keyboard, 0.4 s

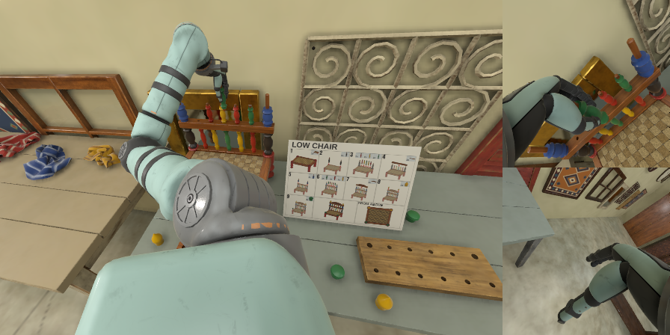R 533 312 -216, -1 100 0, 99 1 15, 81, tips 13 -10 103, 18 89 104, 3 90 105. L -115 289 643, 1 100 0, -24 0 -97, 12, tips 13 -26 104, 20 -51 105, 5 -51 105. Base. Head 81 43. Camera 710, -5 69 72, 100 7 0

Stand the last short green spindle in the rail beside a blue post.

L> a72 r26 w54 q11 x12
